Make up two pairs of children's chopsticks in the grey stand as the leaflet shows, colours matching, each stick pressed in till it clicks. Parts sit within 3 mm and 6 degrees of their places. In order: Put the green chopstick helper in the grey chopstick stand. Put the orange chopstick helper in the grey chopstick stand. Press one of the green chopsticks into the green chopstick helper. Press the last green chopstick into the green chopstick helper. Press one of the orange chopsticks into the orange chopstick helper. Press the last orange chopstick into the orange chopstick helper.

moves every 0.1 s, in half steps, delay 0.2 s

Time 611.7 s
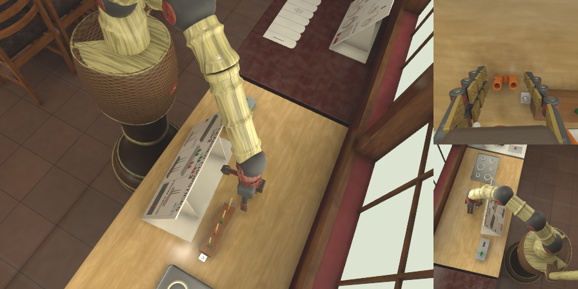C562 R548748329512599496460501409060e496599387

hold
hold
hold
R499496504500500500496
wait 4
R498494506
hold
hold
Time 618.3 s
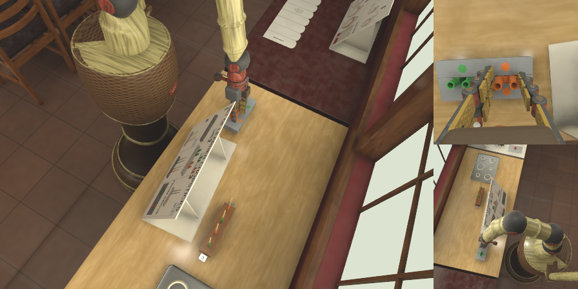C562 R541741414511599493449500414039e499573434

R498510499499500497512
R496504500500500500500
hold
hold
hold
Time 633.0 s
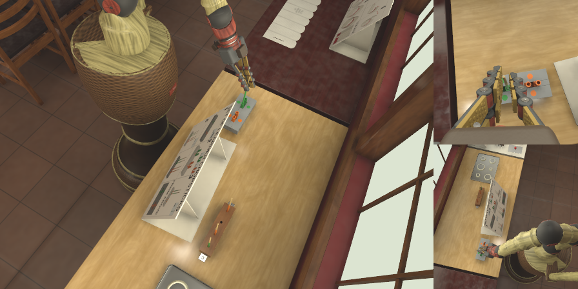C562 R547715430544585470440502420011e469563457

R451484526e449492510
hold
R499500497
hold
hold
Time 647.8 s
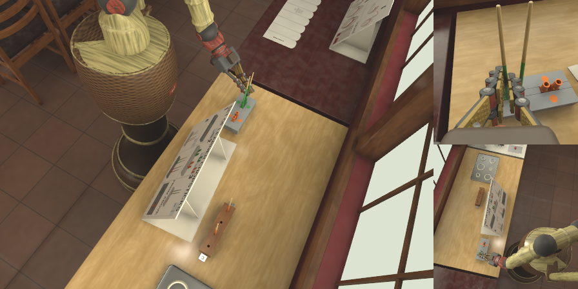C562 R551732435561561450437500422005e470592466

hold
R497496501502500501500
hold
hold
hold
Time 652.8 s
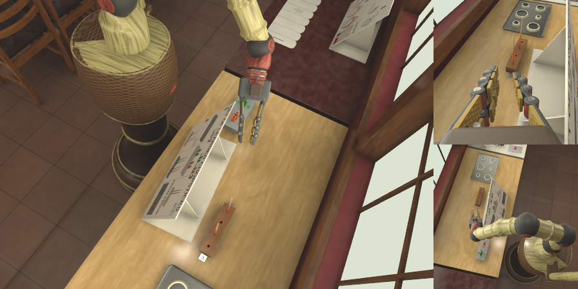C562 R542699359488562423401499514024e489573439

R481586416498526499500
R480584419498524499500
R477578425498516499500
R478566434498508499500
R481550450
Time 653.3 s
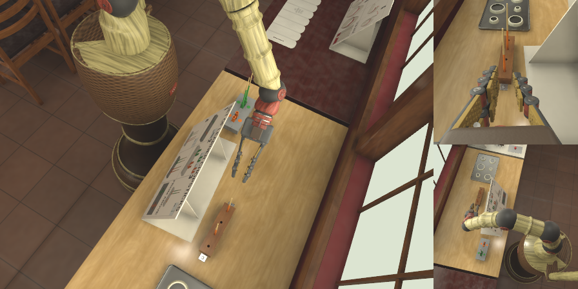C562 R538720338468562428408499539024e505593421

R483534466
R488516480
hold
hold
R499496504500500500500
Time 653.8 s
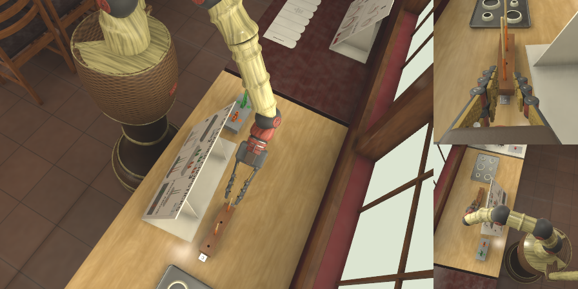C562 R534732326465562429410499543024e507603411

hold
hold
R494506487499500497500
R490516475
R484524468498500499500
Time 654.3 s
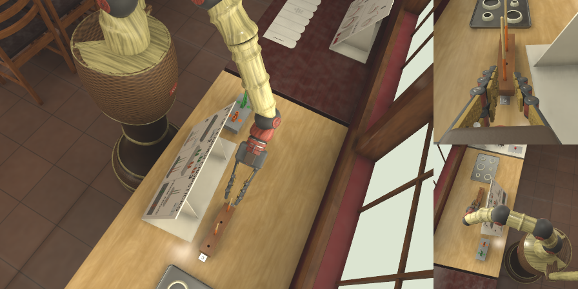C562 R534732326466562429410499543024e507603411

R485524471498500499491
R487518478
R491510484500500500476
R492502493
R496498499
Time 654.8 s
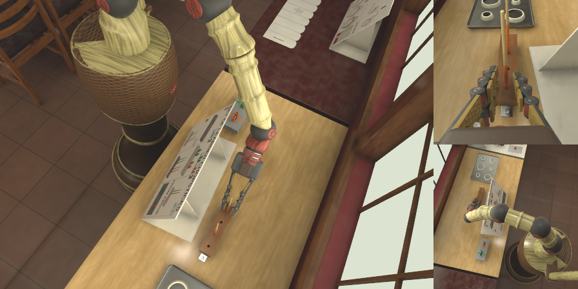C562 R531738319466562429410500543024e506609406

hold
hold
hold
hold
hold
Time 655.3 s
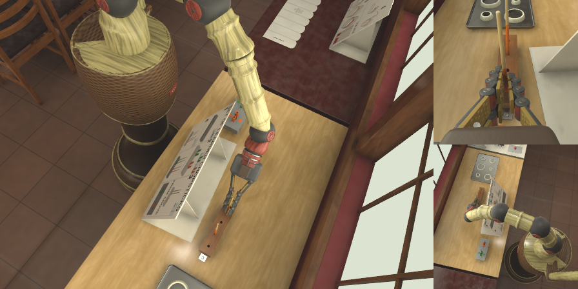C562 R530739317466562429410500543005e506610405

R500496506
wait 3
R498474506
R498452506
R498428506
R498420506500500500500
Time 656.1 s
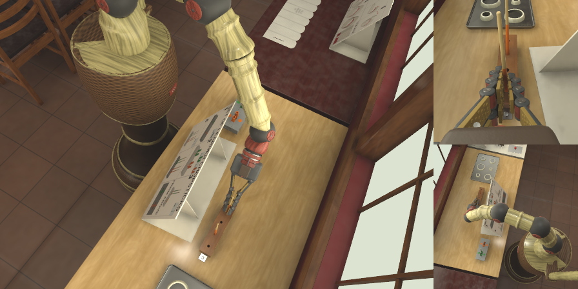C562 R530738318466561429410500543004e506609406

R501404513500494500500
R507394526500488500500
R514392548500482500500
R517400567499476502500
R522412581499472502500
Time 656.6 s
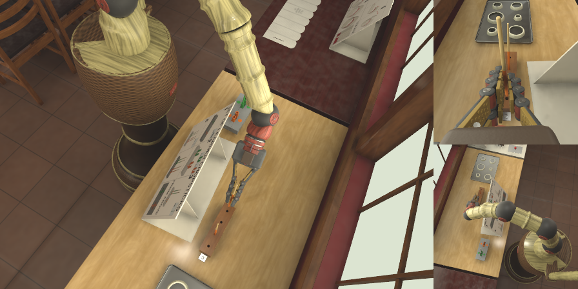C562 R531720320469562428408500540005e499592412

R526422589499472502500
R530432595500470500500
R528438599500466500500e452452569
R527446603502464501500e446456567
R524450606501464503500
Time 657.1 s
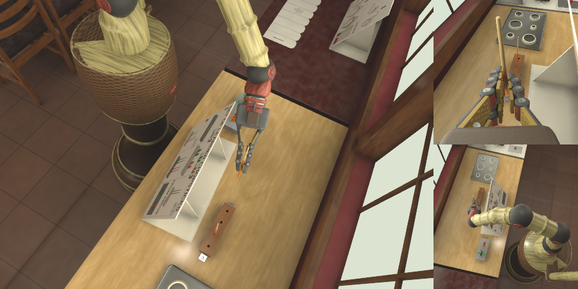C562 R538696340488561422401500516005e488573430

R523454607500464500500
R517464612500462500500
R509474615502462501500
R501486616502462501500
R490504614502462501500
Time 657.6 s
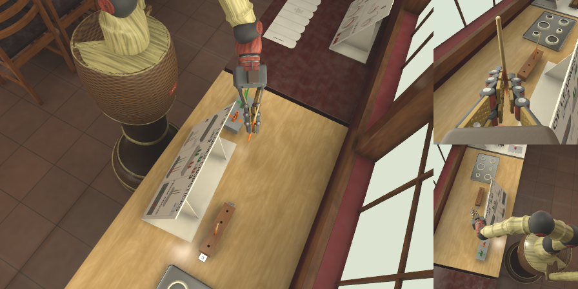C562 R545685366513561422401500484005e473562447

R483524611502462501500
R473544603502462501500
R469560593502462501500
R464576583502464501500
R466586573502466501500
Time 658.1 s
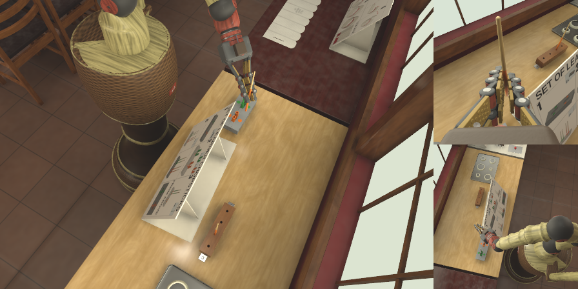C562 R543687395536561430411499454005e458559457

R468598561502468501500
R474602550502470501500
R486600531502474501500
R499588515503478499500
R511566498503484499500
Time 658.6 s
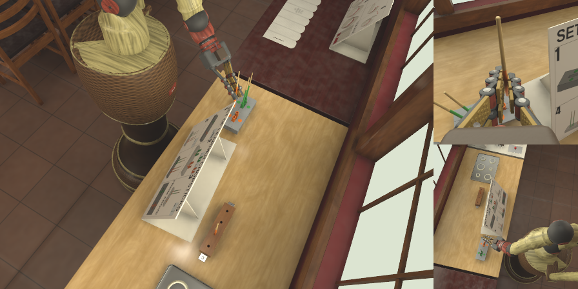C562 R535709412554561442428499431005e456570459

R517540489502490501500e532534482
R513516488e527514487
R502504494500498500500e516504493
R496498499
hold
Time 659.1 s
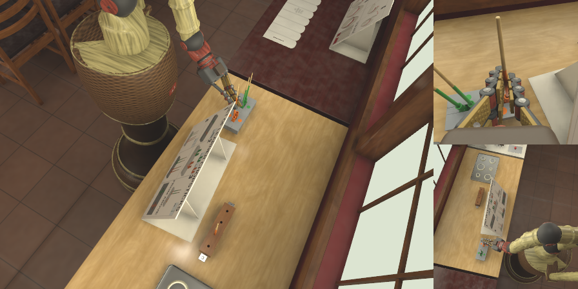C562 R538724413560562450436499423005e464581455

hold
hold
hold
R500498496
R498498495
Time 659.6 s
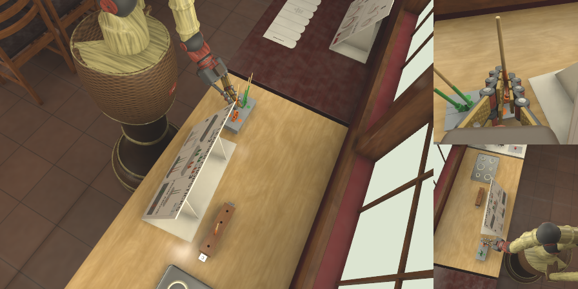C562 R538724413560562450437499423005e465581455

hold
hold
hold
R501500498507500503500
R503502497513500505500
R504502495
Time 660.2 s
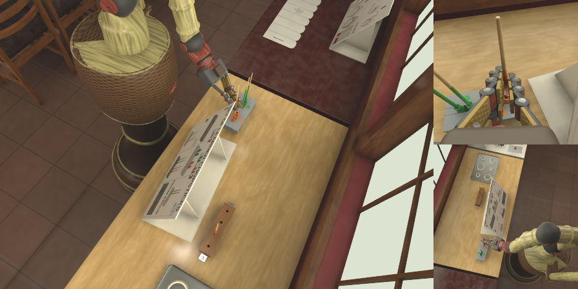C562 R538724412560562450437499423005e465582455

R499502497
R496506499
R498512499500498500500e523508492
R498518499
R498522499
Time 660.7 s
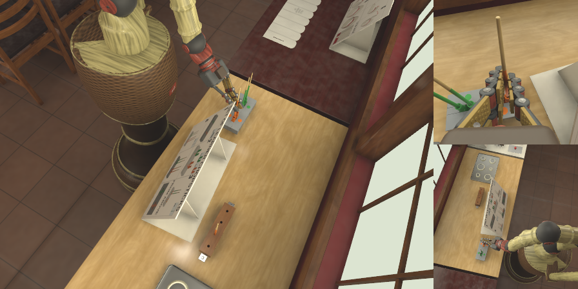C562 R539726412559566453436502423005e464581454

R496524499
R496526499
R496522500
R496520500
R498512499
